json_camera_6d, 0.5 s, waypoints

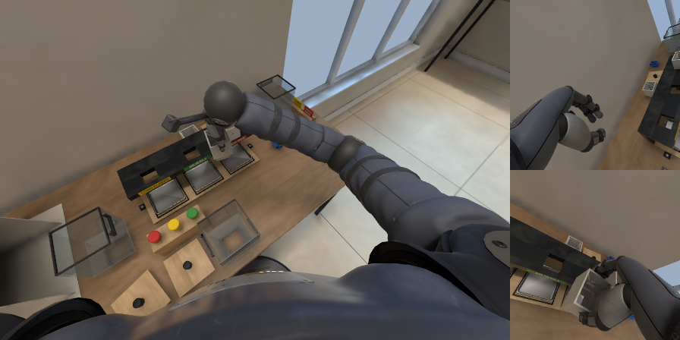R -108 -93 549, 1 52 85, -40 -78 48, 61, tips 15 9 124, 23 86 125, 6 86 125, -10 43 56, -22 42 51. L -461 -60 304, 0 29 96, -1 96 -29, 16, tips 15 -31 124, 24 -62 125, 7 -62 125, -9 -40 66, -21 -39 60. Base. Camera 1405, 0 -52 -85
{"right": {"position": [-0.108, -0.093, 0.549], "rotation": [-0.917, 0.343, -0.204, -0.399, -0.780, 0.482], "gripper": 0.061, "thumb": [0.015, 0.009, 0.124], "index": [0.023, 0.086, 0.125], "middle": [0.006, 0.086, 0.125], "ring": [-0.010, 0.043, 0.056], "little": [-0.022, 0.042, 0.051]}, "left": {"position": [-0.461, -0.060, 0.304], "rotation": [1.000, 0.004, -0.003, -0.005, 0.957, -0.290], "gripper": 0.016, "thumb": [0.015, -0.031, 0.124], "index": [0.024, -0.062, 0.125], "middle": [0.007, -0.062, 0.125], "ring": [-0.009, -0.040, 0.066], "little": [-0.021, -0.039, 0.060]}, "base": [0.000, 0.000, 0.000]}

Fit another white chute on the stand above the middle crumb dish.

{"right": {"position": [-0.204, -0.107, 0.565], "rotation": [-0.826, 0.479, -0.299, -0.564, -0.702, 0.434], "gripper": 0.047, "thumb": [0.018, 0.052, 0.113], "index": [0.022, 0.064, 0.123], "middle": [0.006, 0.063, 0.119], "ring": [-0.010, 0.043, 0.056], "little": [-0.022, 0.041, 0.051]}, "left": {"position": [-0.461, -0.060, 0.304], "rotation": [1.000, 0.005, -0.004, -0.005, 0.957, -0.290], "gripper": 0.016, "thumb": [0.015, -0.030, 0.124], "index": [0.025, -0.062, 0.125], "middle": [0.007, -0.063, 0.125], "ring": [-0.010, -0.040, 0.066], "little": [-0.021, -0.039, 0.058]}, "base": [0.000, 0.000, 0.000]}
